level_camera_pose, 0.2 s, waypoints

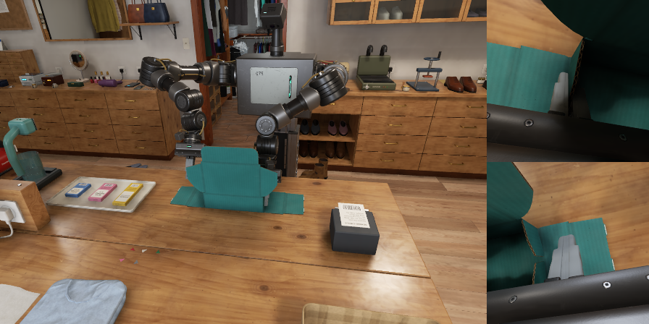R -219 542 947, -10 82 -56, -99 0 17, 0. L 54 620 877, -9 86 -50, -98 0 18, 2. Base. Camera 638, -2 46 89, 100 3 0
R445636487490582444401500517000 L513655469491586450402500518002 B500500500

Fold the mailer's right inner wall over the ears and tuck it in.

R432641488491585448402500517000 L513659469491586450402500518000
